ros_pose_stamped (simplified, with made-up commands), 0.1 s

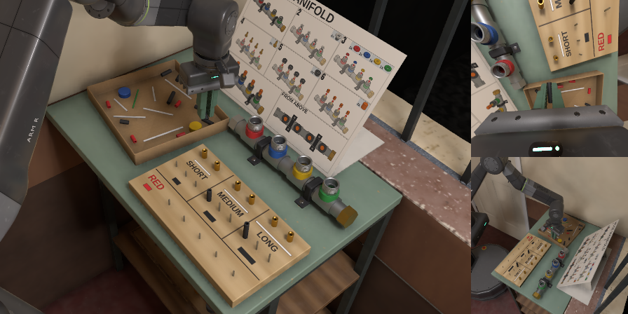R 680 -25 109, -3 4 -100, -82 57 5, 9. Base. Camera -67 -443 855, 63 29 -72, 47 -88 7
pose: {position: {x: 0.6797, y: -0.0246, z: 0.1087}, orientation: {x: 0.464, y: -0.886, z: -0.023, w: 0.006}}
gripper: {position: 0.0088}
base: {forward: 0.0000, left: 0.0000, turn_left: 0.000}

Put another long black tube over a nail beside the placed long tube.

pose: {position: {x: 0.6493, y: -0.0613, z: 0.1202}, orientation: {x: 0.475, y: -0.876, z: -0.061, w: -0.051}}
gripper: {position: 0.0000}
base: {forward: 0.0000, left: -0.0001, turn_left: 0.000}
